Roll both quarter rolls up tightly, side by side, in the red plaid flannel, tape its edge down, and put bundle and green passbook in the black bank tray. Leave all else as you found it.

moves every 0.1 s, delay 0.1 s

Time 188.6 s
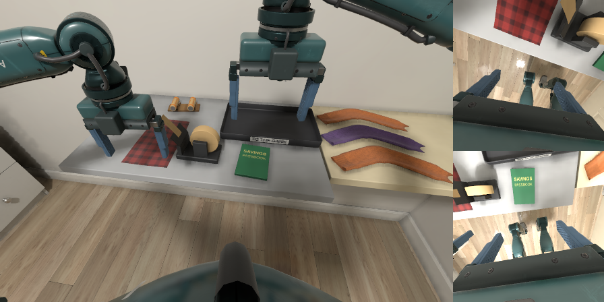C543 R519549323500600500600500495110e587517300 L452574325500600501600500496110e387527288

hold
R500497500 L500498500
R500491500e500491500 L500491500e500491500
R500483500e500482500 L500482500e500482500
R500476500e500476500 L500475500e500476500
R500472500e499475500 L500473500e500476500
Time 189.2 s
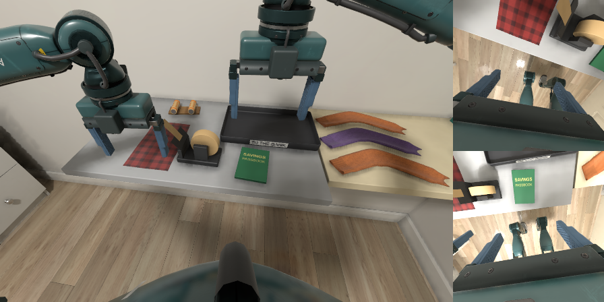C543 R519548323500600500600500495110e587518300 L452573325500600501600500496110e387528288

R500473500e499475500 L500474500e500476500
R500476500e500476500 L500476500e500476500
R500479500e500478500 L500478500e500477500
R500482500e501480500 L500482500e500479500
R500489500e501486500 L500489500e500485500
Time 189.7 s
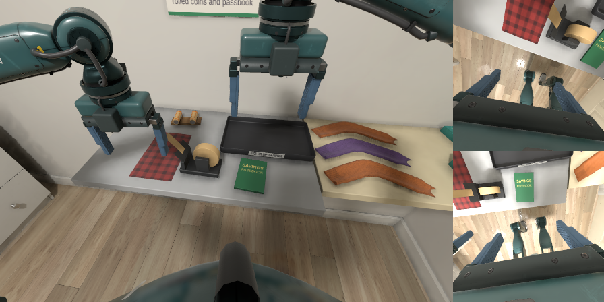C543 R519547323500600500600500495110e586517300 L452572325500600501600500496110e387527288

L500496500
R500500500
hold
hold
hold
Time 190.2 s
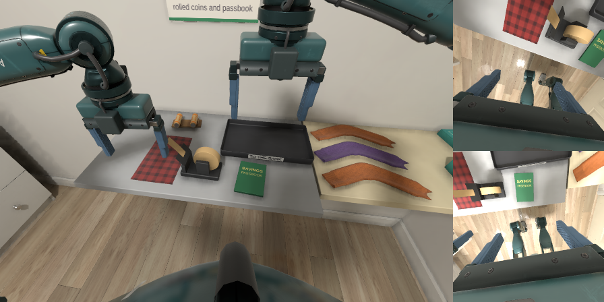C543 R519548323500600500600500495110e587517300 L452574325500600501600500496110e387526288

B501501500
B504505498
B508510497
B513516495
B517521493
B521526491
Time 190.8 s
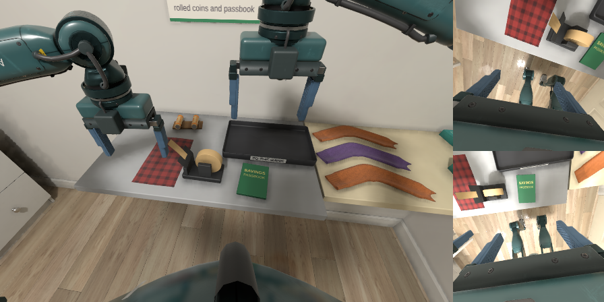C543 R519548323500600500600500495110e587517300 L452573325499600501600501496110e386526288

B525530490
B527533490
B529535489
B530537488
B531538487
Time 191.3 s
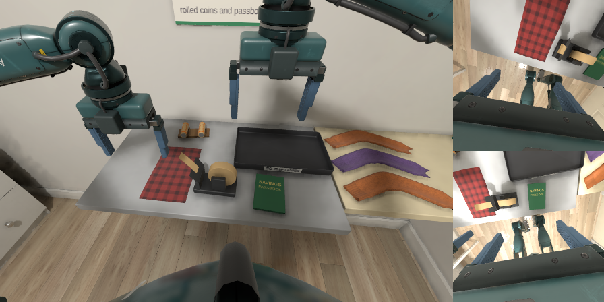C543 R519548323500600500600500495110e587517300 L452573325500600501600500496110e387526288

B531538488
B530536488
B529534489
B526532489
B524529491
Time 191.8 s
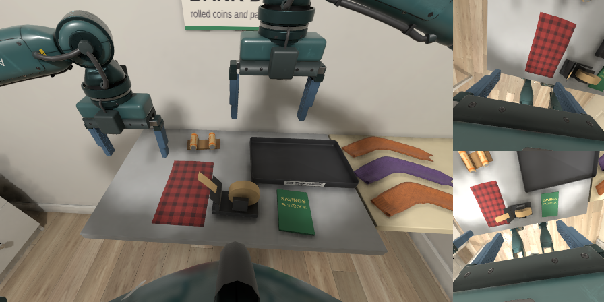C544 R519548323500600500600500495110e587516300 L452573325500600500600500496110e387526288

B520525492
B516520494
B512515495
B508509497
hold
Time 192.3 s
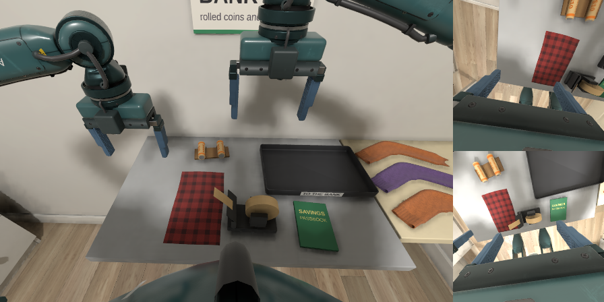C544 R519548323500600500600500495110e587516300 L452573325500600500600500496110e387526288

hold
hold
hold
hold
hold
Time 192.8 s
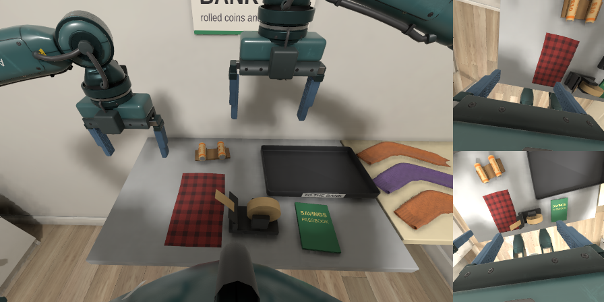C543 R519548323500600500600500495110e587517300 L452573325500600501600500496110e387526288

hold
L506505510500489500490
L512510521500478500500
L515513526499473500500
L515513527500473500500
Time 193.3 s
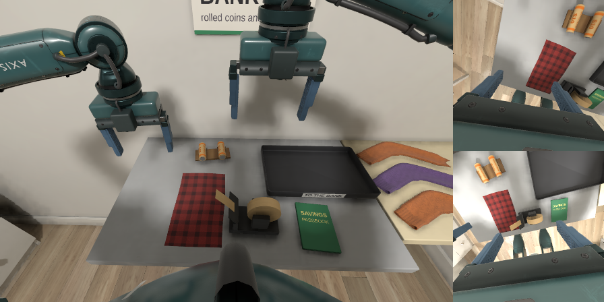C543 R519548323500600500600500495110e587516300 L455576330499600500599501516100e389526291

L514512526500473500500
L514512526500473500500
L515512526500473500500
R499501500500503500460 L515512526501473500500
R494505498500517500460e499488496 L515512525501473500500e521501513
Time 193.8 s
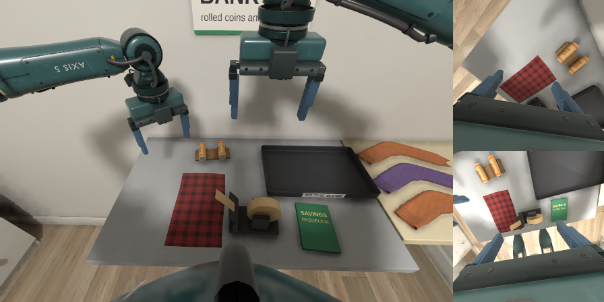C543 R519548323500600500600500495109e587516300 L463583344499600499580501561100e400528300

R489510495500532500460e496485496 L515512526500473499500
R486512493500541500460e494489498 L514512526500473499500
R486513494500543500460e492494501 L514513526500473500500
R486513494500543500460e492495501 L515513525500473500500
R486513494500542500461e491494501 L515513525500473500500
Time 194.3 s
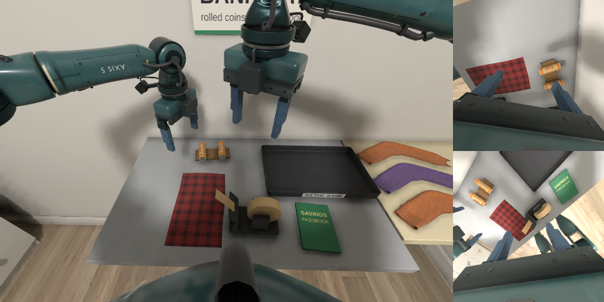C544 R513554321500600500579500438064e584512299 L470589357500600499541501591100e412530307

R486512494500542500500 L514514525500473500500
R486512494500543501500 L513514524500474500500
R485513494500543501500 L512517520500476500500
R485513494500543500500 L510522517501480500500
R485512495503542497500 L507527512501488500500
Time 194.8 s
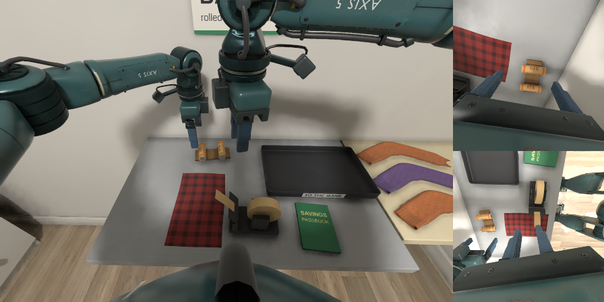C543 R506560318500600500514500401030e579509300 L477597369500600499496501600100e427535312

R486512495505542495500 L504529508
R486512495507541494500 L502519504
R487512495507541493500
R487512495507542492500 L500500500
R487512494507542492500
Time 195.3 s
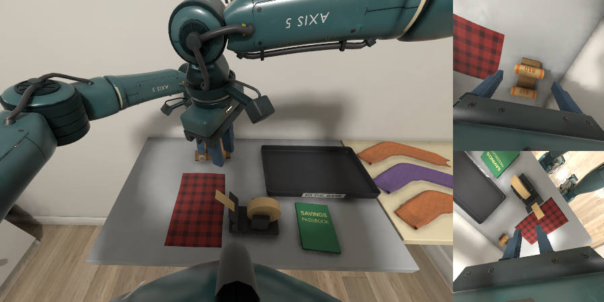C543 R498567315513599506443512419030e566504300 L478606372500600500489500599100e432540313

R487513494507541493500
R487512494507541493500
R487512494507541492500
R489514494507540492500
R494521494505531495500
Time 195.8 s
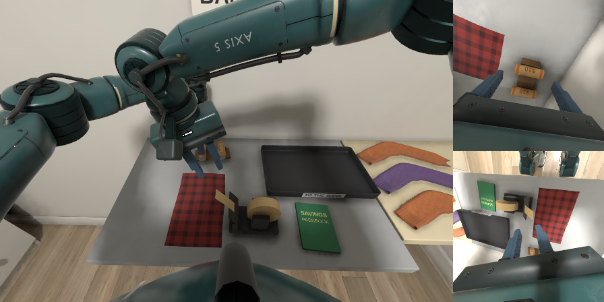C543 R492573312530595502407530480030e548501298 L478606372500600500489500599100e432540313

R500526495504520497500
R501519497502509498500
hold
R500500500
hold
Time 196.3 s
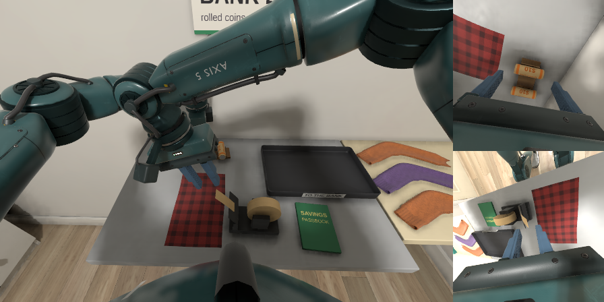C543 R491581311535594498406535506030e541504299 L478606372500600500490500599100e432540313

hold
hold
R505507499 L500507500
R510513498 L500513500
R512518498 L500517500
R511518498 L499516501
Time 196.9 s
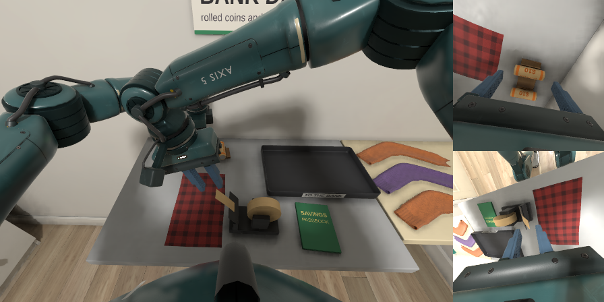C543 R493584310535594498406535506030e542505299 L478609372500600500490500599100e432542313

R509519499 L499517500
R507518500 L499516500
R505512499 L500517500
L500515500
R500500500 L500509500
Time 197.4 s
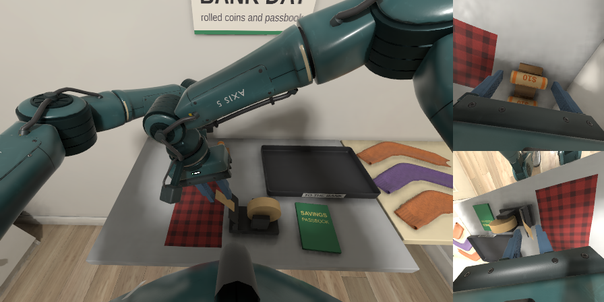C544 R497593310535594498406535506030e544508301 L478617372500600500490500599100e433546313

hold
hold
R500500500500500500470 L501500500500499500460
L500500500500499500460
L500500500500500500461
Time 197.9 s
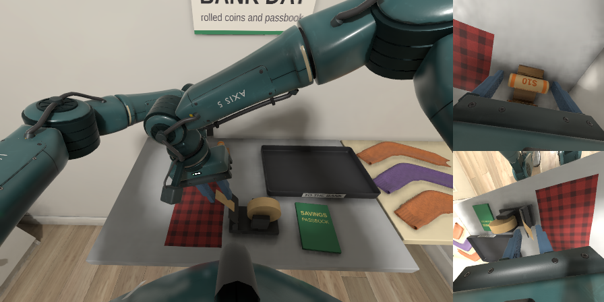C543 R497593310535594498406535506030e544508301 L478620372500600500489500599094e434548313

hold
hold
hold
hold
hold
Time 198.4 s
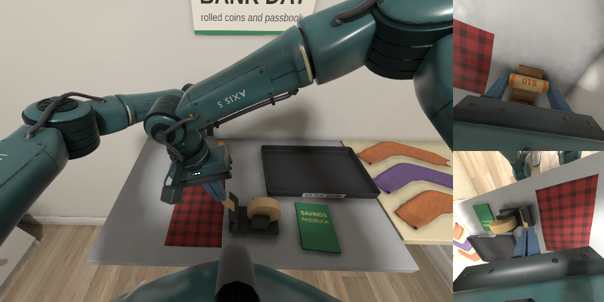C543 R497593310535594498406535506001e544508301 L478620372500600500489500599072e434548313

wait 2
R500491500
R500482500
R499475500
R499470500500500501500 L500498500
R505468502499497502500 L500486499
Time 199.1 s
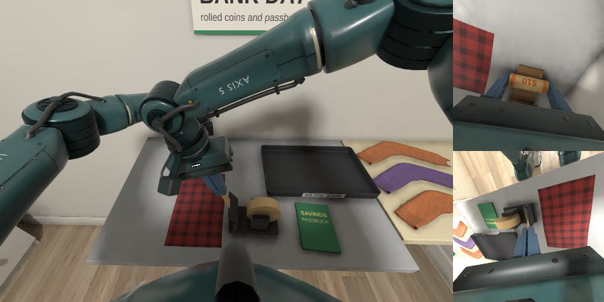C544 R498586310534594498406534505001e546505300 L478620372500600500489500599072e434548313

R514469505499492503500 L500473498500501500500
R526478508497482507500 L500470491500509500500
R537489511496473512500 L501477481500518500500
R544496513495468514500 L501487472500526500500
R545498512494467514500e574512489 L501495466500532500500
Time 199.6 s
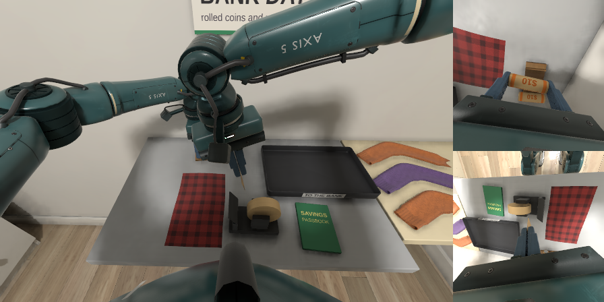C544 R510575314521598502405521476001e564500298 L478609366500600500506500600072e429542312

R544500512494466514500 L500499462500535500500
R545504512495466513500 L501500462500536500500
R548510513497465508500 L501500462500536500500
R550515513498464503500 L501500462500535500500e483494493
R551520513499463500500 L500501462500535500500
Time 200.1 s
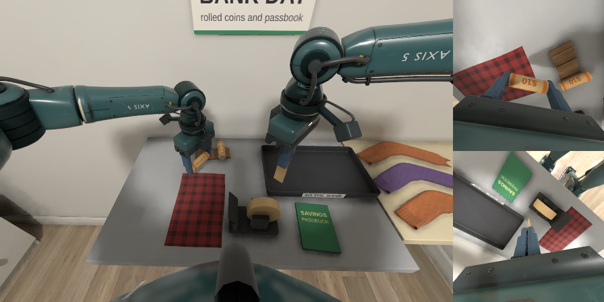C544 R534577320500600500435500424001e599511290 L479609347500600501564500577072e416539309

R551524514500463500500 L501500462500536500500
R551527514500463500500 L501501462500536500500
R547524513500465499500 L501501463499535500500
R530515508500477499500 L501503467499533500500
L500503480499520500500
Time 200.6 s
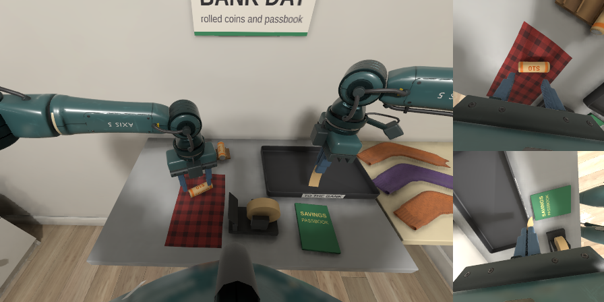C543 R560590327500600500494500400001e616525280 L480610326500600500598500518055e409539306

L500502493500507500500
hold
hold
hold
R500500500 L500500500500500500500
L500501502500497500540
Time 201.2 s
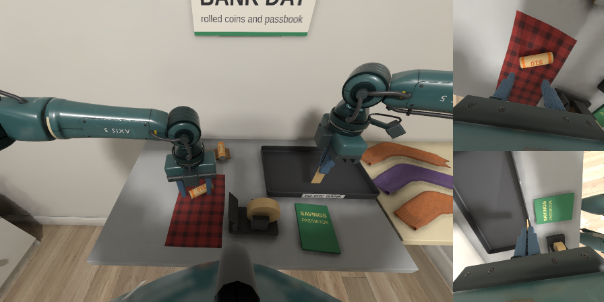C543 R560590327500600500495500400001e616525280 L480611324500600500599500512055e408539306

L501502507500491500540
L502503512500485500540
L502503514500482500500
L502504514500481500500
L502504514500481500500
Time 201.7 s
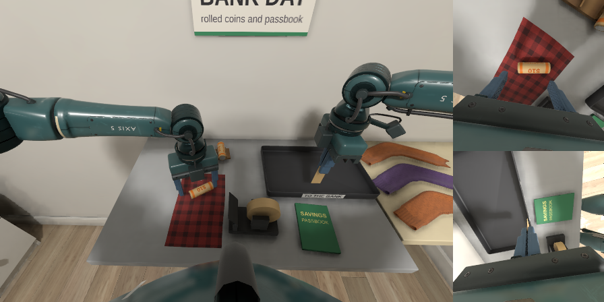C543 R560590327500600500495500400001e616525280 L480612329500600500594500533087e410540306

L502503512499484500500
L501501507500491500500
hold
L500500500
hold
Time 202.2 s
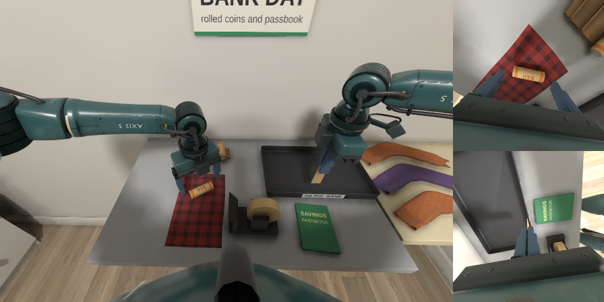C543 R560590327500600500495500400001e616525280 L481613333500600500587500549096e412541307

L500504500
L500512500
L500519500
L500522500
L500519500
L500511500500499500500
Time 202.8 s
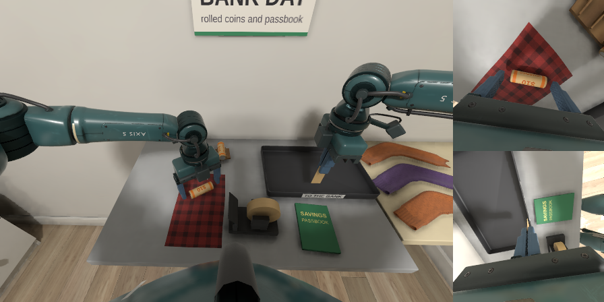C543 R560590327500600500495500400001e616524280 L481620333500600500587500549096e413544307

hold
L500500500500500500500
L500500500500500500460
hold
hold
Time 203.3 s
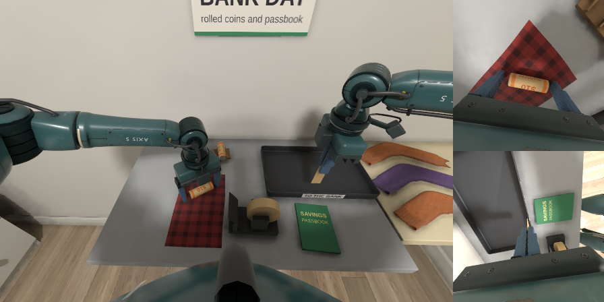C543 R560590327500600500495500400001e616525280 L481622333500600500587500550091e413546307

hold
hold
hold
hold
hold
L499490497500503500500
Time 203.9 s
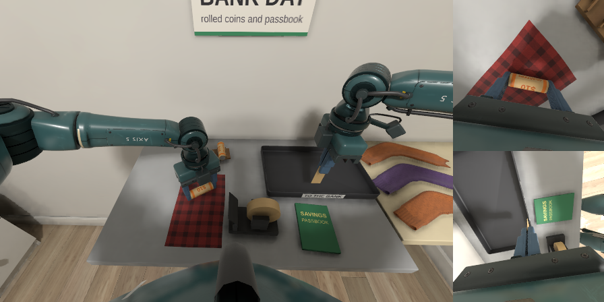C543 R560590327500600500495500400001e616525280 L481622333500600500587500550072e413546307

L499482493500507500500
L499483487500515500500
L499491480500523500500
L498497477500527500500
L498499477500527500500e493495497
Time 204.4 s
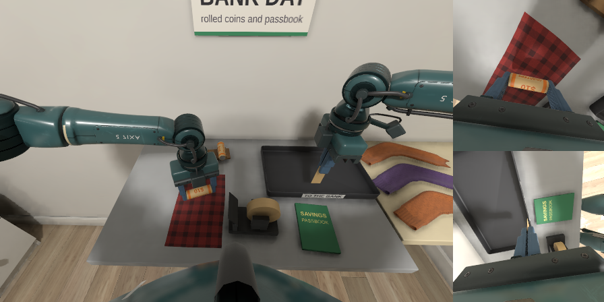C544 R560590327500600500495500400001e616524280 L480617327500600500596500527072e411543306

L499504480500523500500e498497499
L499509485500517500500
L499513491499510500500
L500512497500503500520
L500508499500500500500
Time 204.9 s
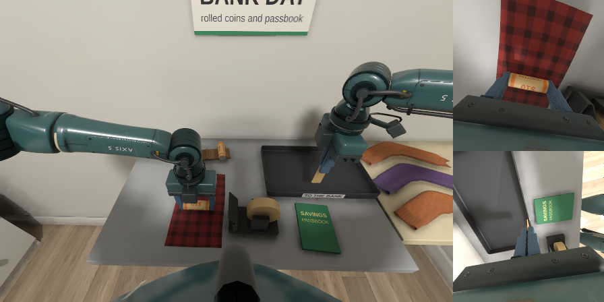C544 R560590327500600500495500400001e617524280 L480621319500600500600500495072e409543306

hold
hold
hold
hold
hold
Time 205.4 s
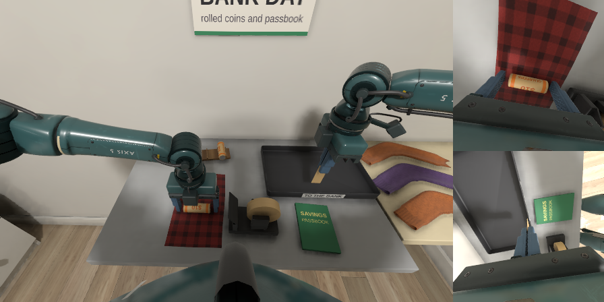C543 R560590327500600500495500400001e616524280 L480622319500600500600500496092e409544306

L500480500500500500508
L500460500
L500449500
L500450500
L501453504500498500500
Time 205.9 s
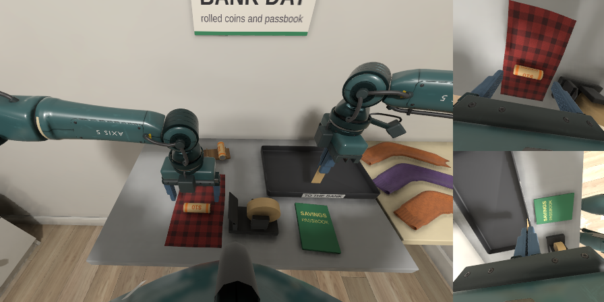C543 R560590327500600500495500400001e616524280 L480606319500600500600500496100e407538305

L502458510500494500500
L506473521499482500500e510484503
L509487531499470500500
L511497538500464501500
L511500539500464501500
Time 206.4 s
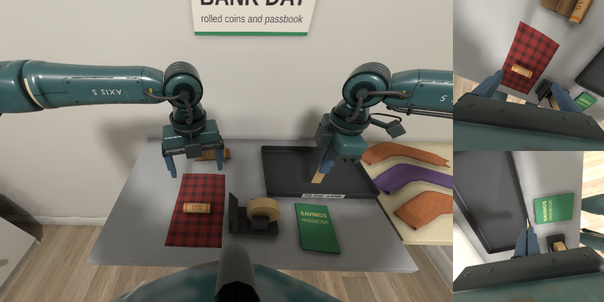C543 R560590327500600500495500400001e616524280 L483591331500600500594500533100e412529306

L512501540500463500500
L512501541500463500500
L511501541500463500500
L511501541500463500500
L512501541500463500500
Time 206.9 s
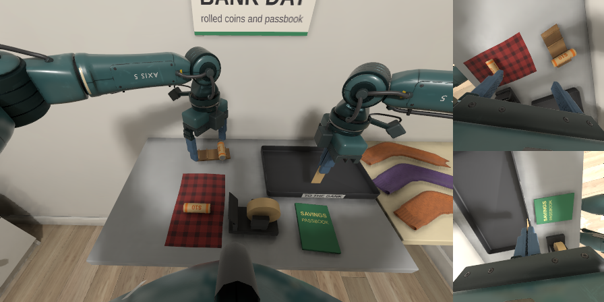C543 R560590327500600500495500400001e616524280 L488591350500600499559501581100e423530310

L512501541500464500500
L512502541501464501500
L511505539501465501500
L508517529501474500500
L505530519500484500500
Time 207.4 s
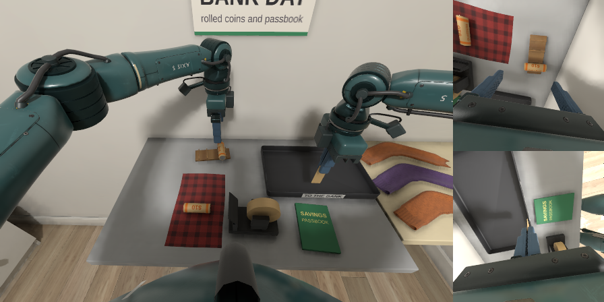C543 R560590327500600500495500400001e616524280 L494592370500600499499501600100e443533313

L502540510501493500500
L501542503
L500528500501500500500
L500511500
hold
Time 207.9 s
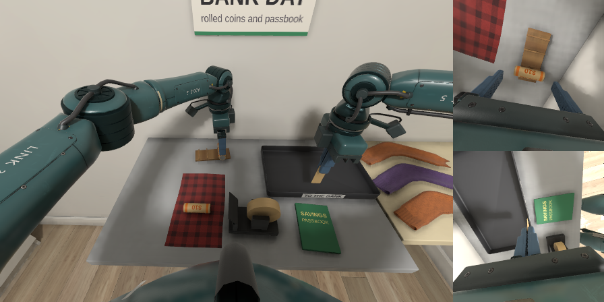C544 R560590327500600500495500400001e617524280 L495609373500600500490500599100e451543313

hold
L500511500
L500522500500499500500
L500529500
L500526501
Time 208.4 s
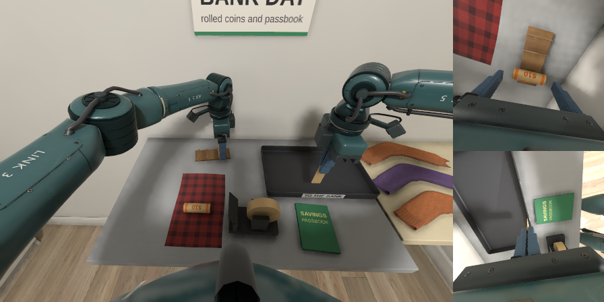C543 R560590327500600500495500400001e616524280 L495616373500600500489500599100e453547313

L500516500
L500506500
hold
L500500500500500500460
L500500500500500500460
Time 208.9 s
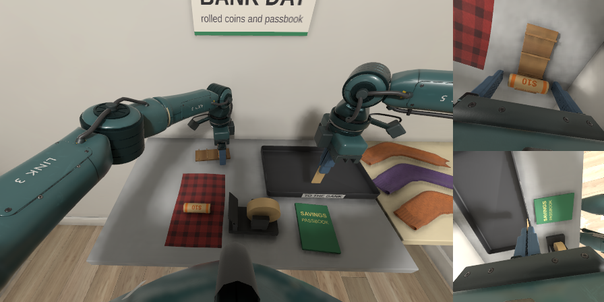C543 R560590327500600500495500400001e617524280 L495620374500600500489500599099e454550312

L500500500500500500460
hold
hold
hold
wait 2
L499480497500501500500
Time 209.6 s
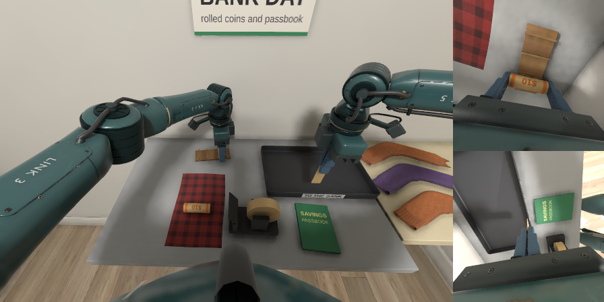C543 R560590327500600500495500400001e616524280 L495620374500600500489500599072e454550312

L498463493500504500500
L494465484501517500500
L491483473500530500500
L488495466500537500500e458487499
L488498464500539499500e461490497
